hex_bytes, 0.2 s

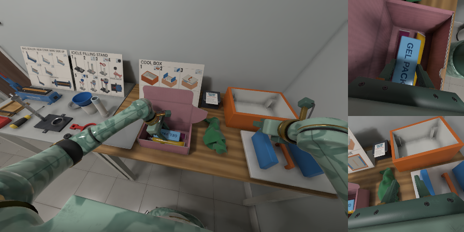R 356 371 279, 13 71 69, 98 1 -20, 45. L -45 532 342, 43 90 -2, -20 8 -98, 54. Base. Head 11 49. Camera 588, 0 75 66, 100 0 0

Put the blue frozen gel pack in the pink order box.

8087C481982381A7E69827FD7FF80680080080098D800800800800800
